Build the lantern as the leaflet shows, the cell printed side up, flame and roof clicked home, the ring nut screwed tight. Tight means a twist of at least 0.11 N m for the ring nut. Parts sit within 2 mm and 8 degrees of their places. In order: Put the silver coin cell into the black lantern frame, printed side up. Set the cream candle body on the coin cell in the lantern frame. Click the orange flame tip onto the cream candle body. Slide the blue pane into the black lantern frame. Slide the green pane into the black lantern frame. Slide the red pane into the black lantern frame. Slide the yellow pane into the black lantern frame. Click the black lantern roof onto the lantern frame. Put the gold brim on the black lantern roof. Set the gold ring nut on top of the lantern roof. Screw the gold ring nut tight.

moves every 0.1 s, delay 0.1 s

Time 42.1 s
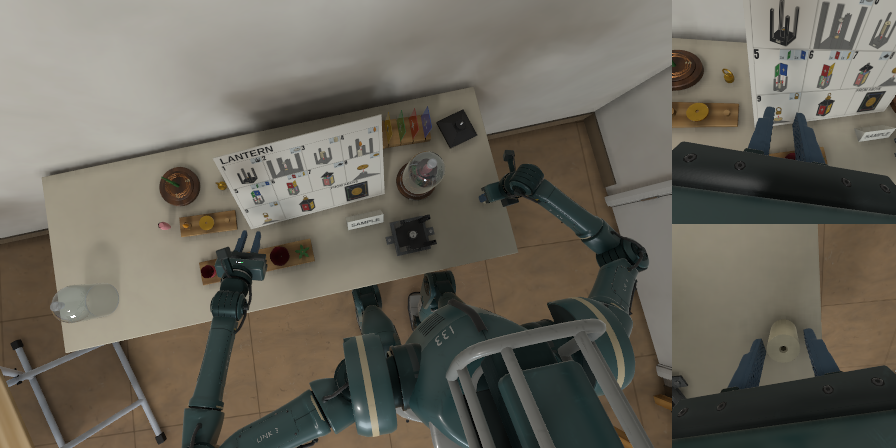C583 R617783304500600501596500527048e676734256 L448746274508564576600500490024e444678163

hold
R500500500500500500497
hold
R500500500500500500497
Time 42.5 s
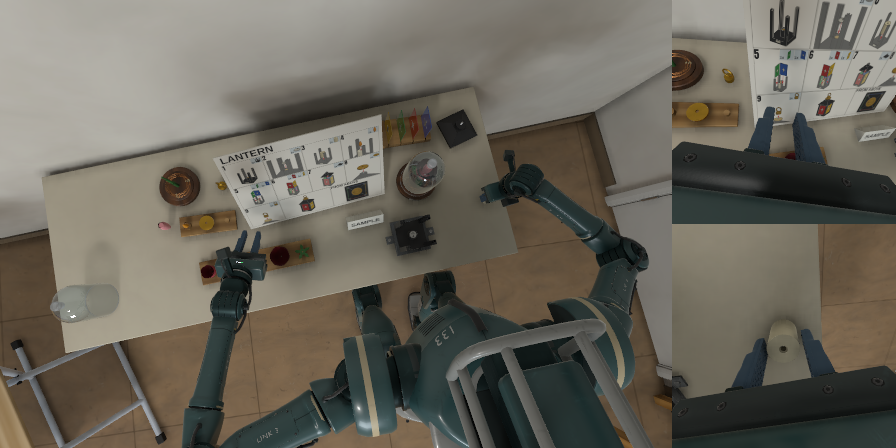C583 R617783304500600501596500527042e676734256 L448746274508564576600500490024e444678163

hold
R500500500500500500497
hold
R500500500500500500497
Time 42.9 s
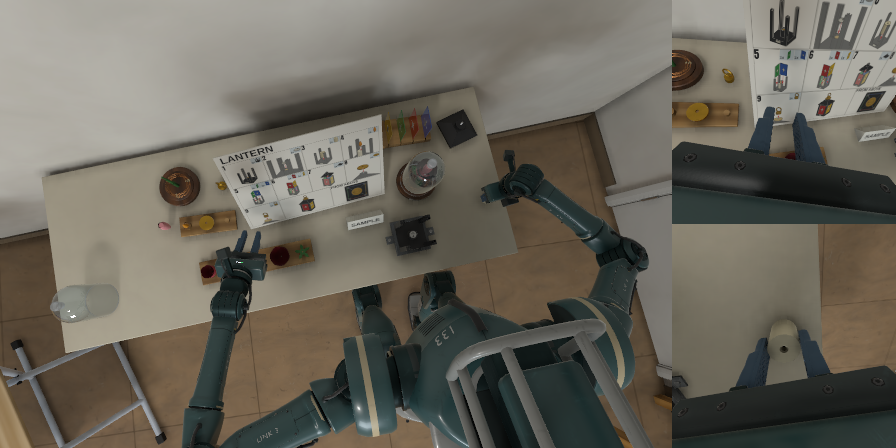C583 R617783304500600501596500527036e676734256 L448746274508564576600500490024e444678163

hold
R500499500500500500497
R500493500
R500487500500500500497
R500485500
R500487500
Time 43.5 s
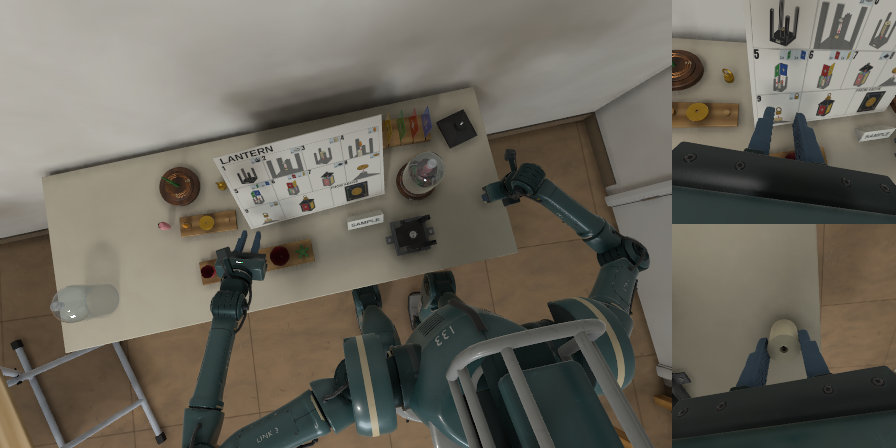C583 R617780303500600501596500527035e676733256 L448746274508564576600500490024e444678163

R500492500
hold
hold
hold
R494495498
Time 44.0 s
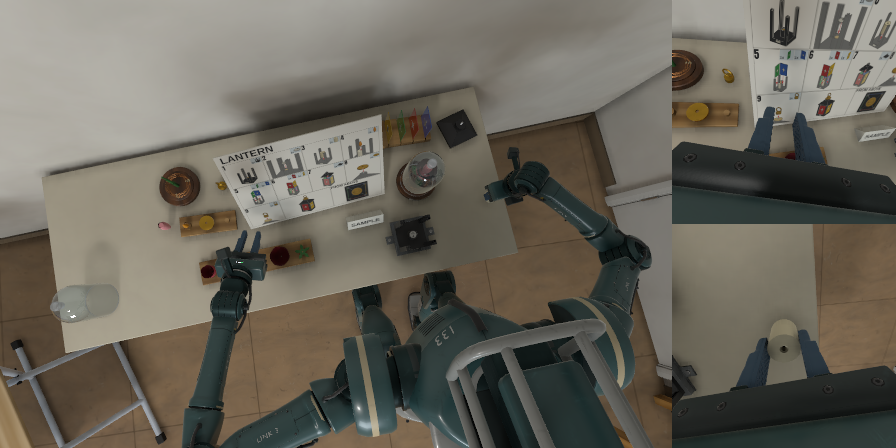C583 R617777303500600501596500527035e676732257 L448746274508564576600500490024e444678163

R487488494500499500500
R477477489500497500500e490496514
R469468486500496500500e488487523
R464464483499496500500e486478530
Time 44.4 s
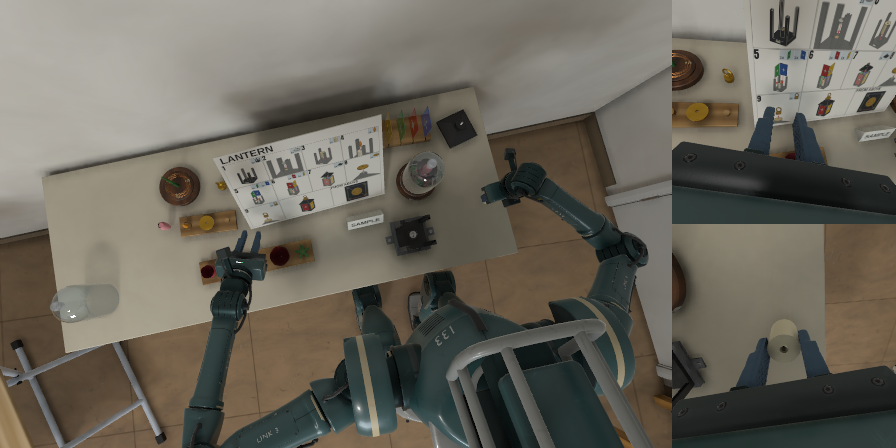C583 R612772301500600501596500529035e674732260 L449746274508564576600500490024e444678163

R463464482499496500500e482474532
R461465481499496500500e478473532
R458468480499495500500e473469533
R455473479499495501500e469469531
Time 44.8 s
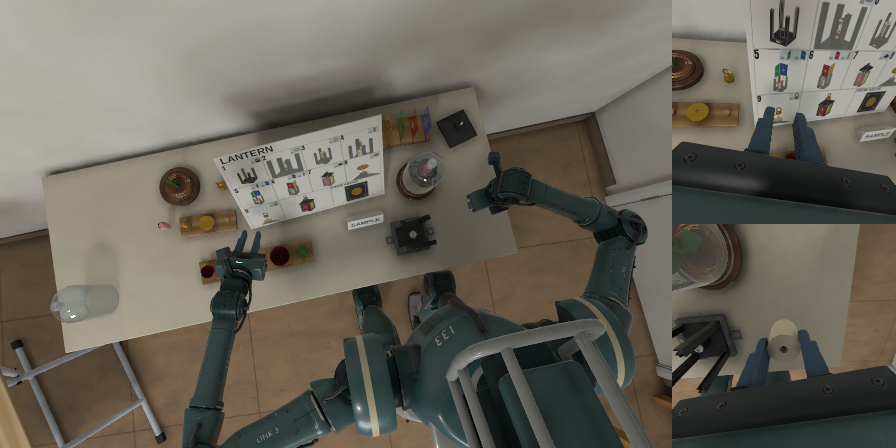C583 R596757293500600501594499534035e667722273 L448746274507564576600500490024e444678163

R454479478499495501500e464469528
R452486476499494500500e459467526
R451493476499494500500e454475521
R454498478499495500500e454489514
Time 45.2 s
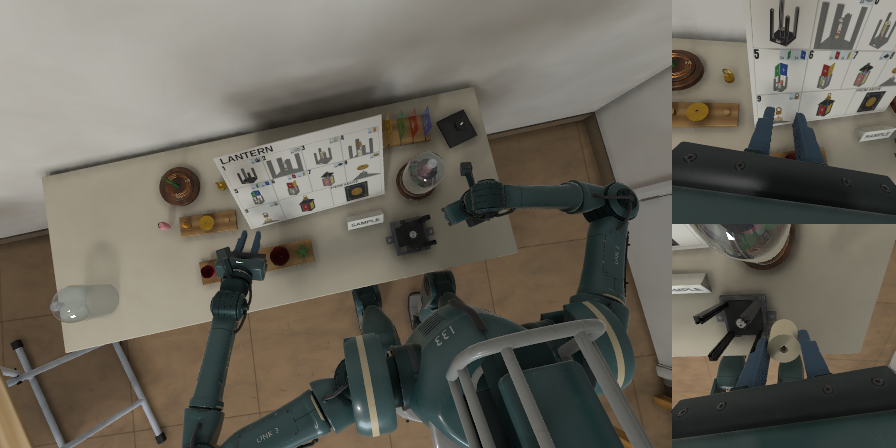C583 R580748285500600500591500541035e651708286 L448746274508564576600500490024e444678163

R460502480500496501500
R472509486500497501500
R483516492 L500500500
R493517497500499501500
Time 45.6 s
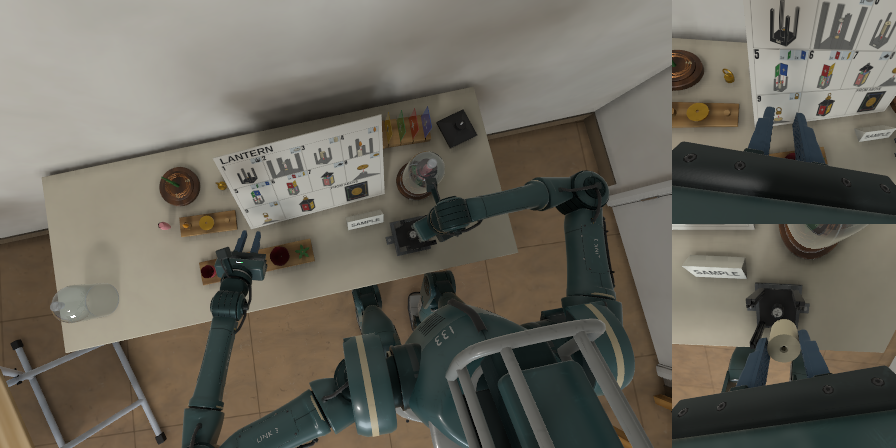C583 R560749276500600500588500548035e634706290 L448746274508564576600500490024e444678163

R498514498
R500508500
R500503500500500500500
hold
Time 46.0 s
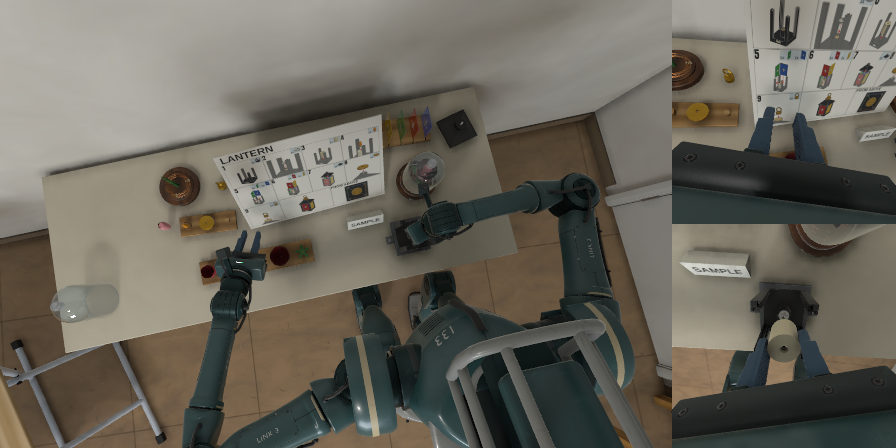C583 R558755275500600500587500549035e632709289 L448746274508564576600500490024e444678163

hold
R500507500
R500516500501499500500
R500524499
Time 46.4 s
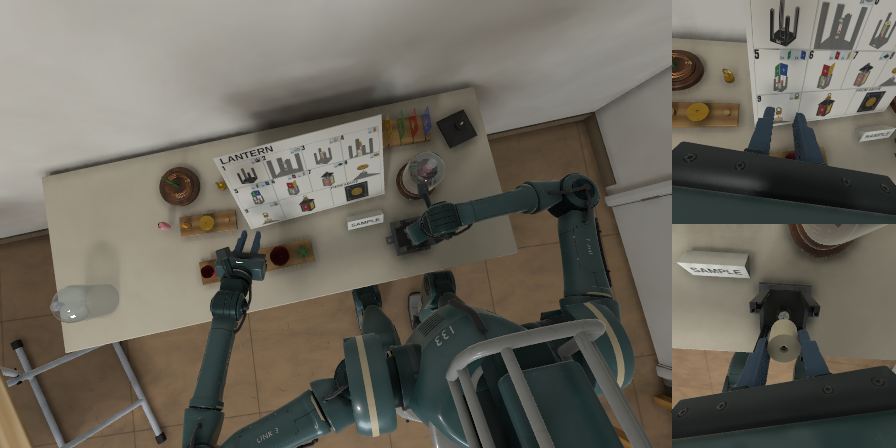C583 R558756275500600500587500549035e632709289 L448746274508564576600500490024e444678163

R500527498501498500500
R500525499
R500519499
R500515499
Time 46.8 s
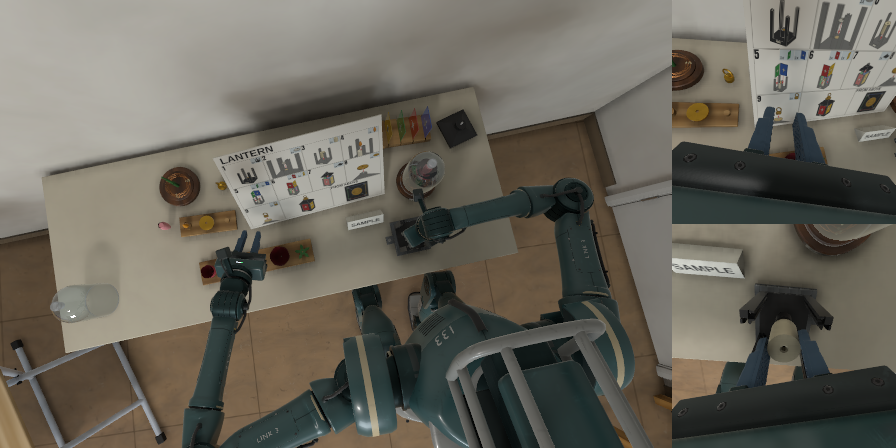C583 R558767274500600501586500551035e633714288 L448746274508564576600500490024e444678163

R500513500501500500500
R500510500
R500509500
R500512500
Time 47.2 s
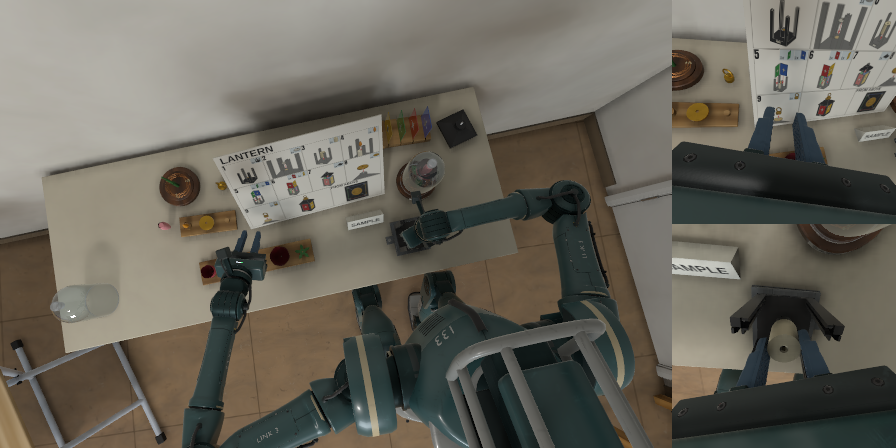C583 R558772274500600502586499551035e633717287 L448746274508564576600500490024e444678163

R500515500
R500514500
R501511500
R501506500
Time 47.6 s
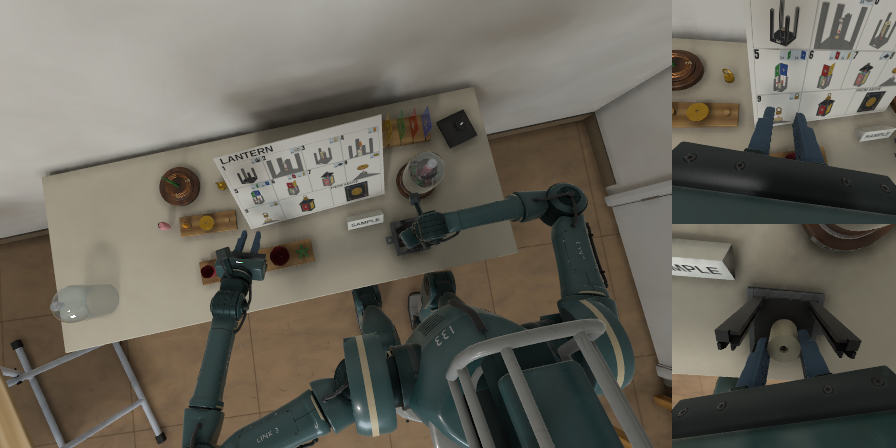C583 R558778274500600502586499551035e633720286 L448746274508564576600500490024e444678163

R500502500
R500502500
hold
R500502500500500499508
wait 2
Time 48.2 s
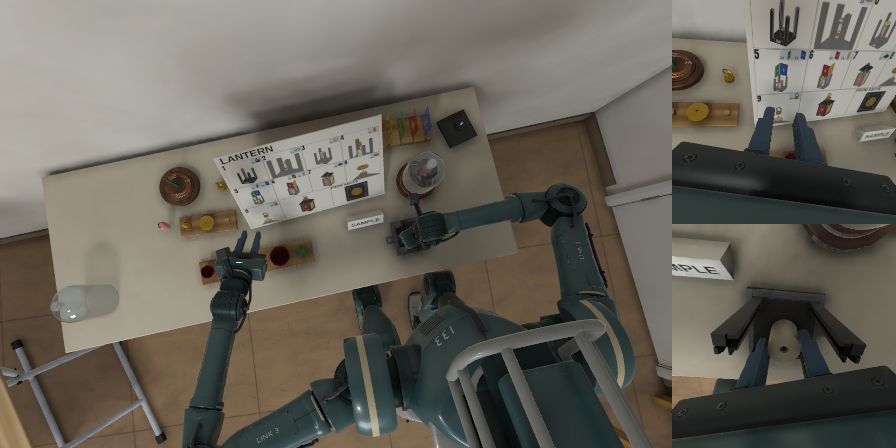C583 R558779274501600502586499551040e633720286 L448746274508564576600500490024e444678163

hold
R500498500 L499500500500499500504
R500491500 L492503501500497500500
R500482500 L483506501499495500500
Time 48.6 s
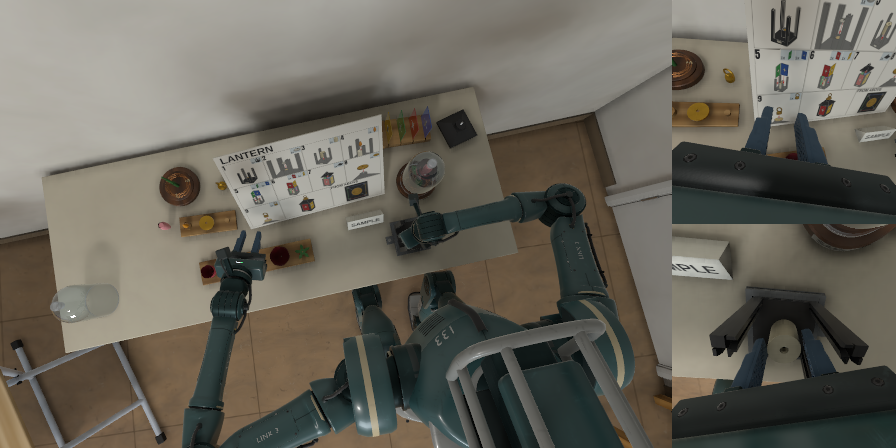C583 R558778274501600502586499551043e632720286 L448746274507564576600500491028e444678163

R500473501 L469512501497490500500e496507505
R500466500 L456516502496485500500
R500462501 L448518502496482500500
R501463501500500501500 L446519501496482499500
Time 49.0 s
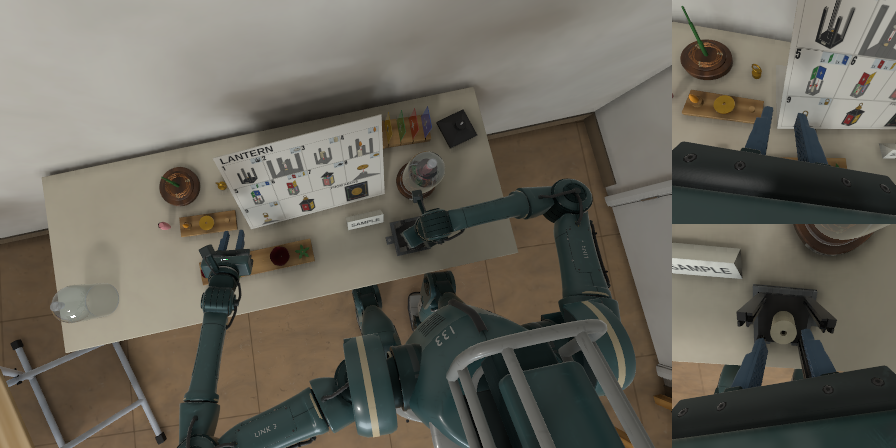C583 R558766274500600502586499551043e632715288 L433752275494567574600500508028e443680165

R505465504501499502500 L445520501496481499500
R510468508504498503500 L445519501496481499500
R519475517508497505500 L447518501496482499500
R529484524512497507500 L451518500496483499500
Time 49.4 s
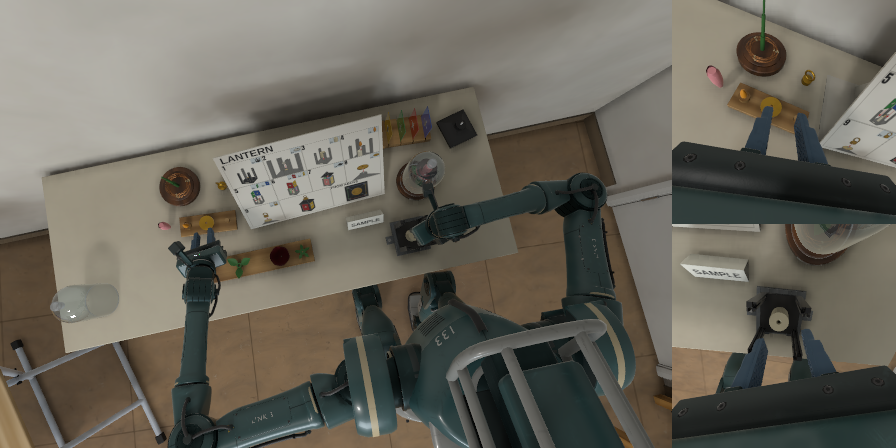C583 R561752277497600506585499552043e635708289 L410760276476572566594499535028e439685172

R536492529514496509500 L462519501497487500500
R539496531515495511500 L473519502498491500500
R540498532515495511500 L485517503499495500500
R540499532515495511500 L494513503
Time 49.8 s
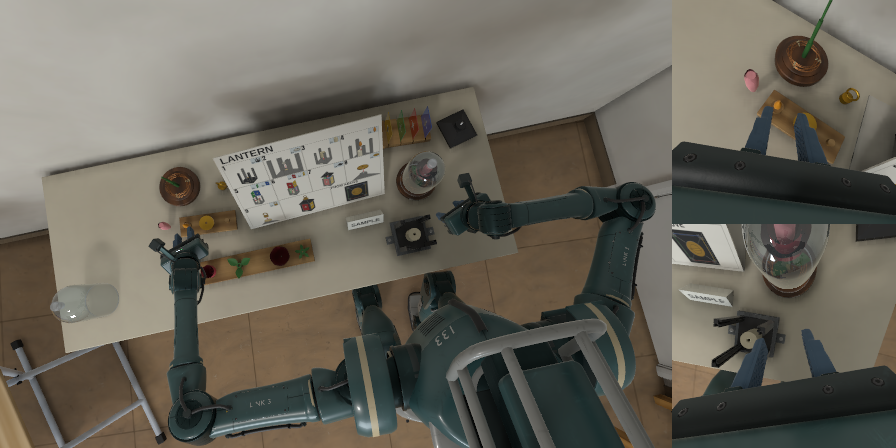C583 R577748289482595526582500558043e658705284 L396768276467574558587500550028e437690181

R539498532516495511500
R539498532516495512500 L500502500
R540498532515495512500 L500500500
R539497531514495512500
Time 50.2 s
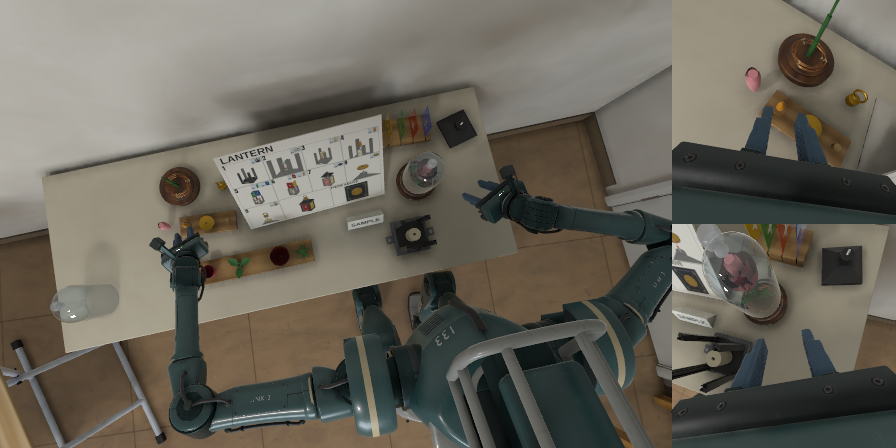C583 R593747302464582543577500564043e684704264 L395771277466574558586500551028e437691183

R535497527513495511500
R530497523511496510500
R522497516508497507500
R513498510505499505500
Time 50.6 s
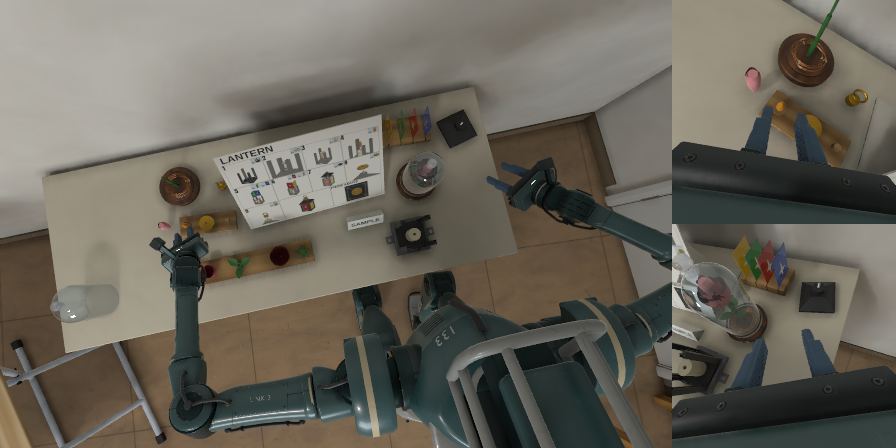C583 R607746313449568553572500569043e697699244 L395771277466574558586500551028e437691183

R506500505
R502500502501500501500
hold
hold
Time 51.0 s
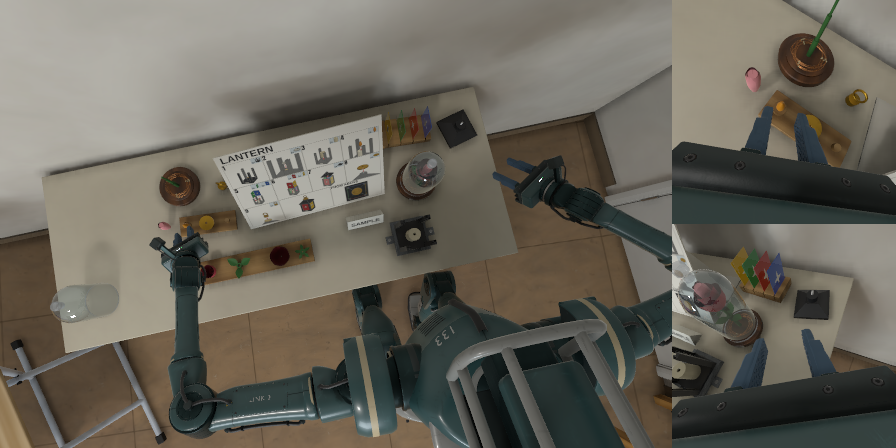C583 R609746315446564555572500570043e699697241 L395771277466574558586500551028e437691183

L497506504
L494513508
L492520511
L490522512
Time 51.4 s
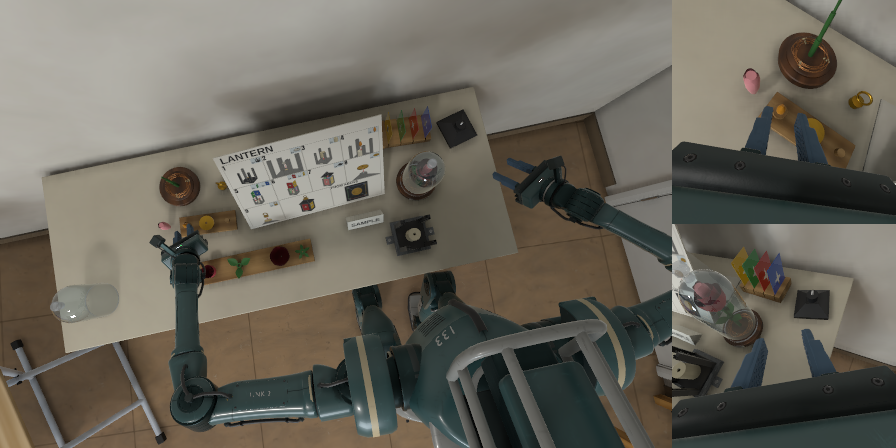C583 R609746315446564555572500570043e699697241 L394774279466574558586500551028e436693186

L491519511
L494514509
L496511506
L497509504
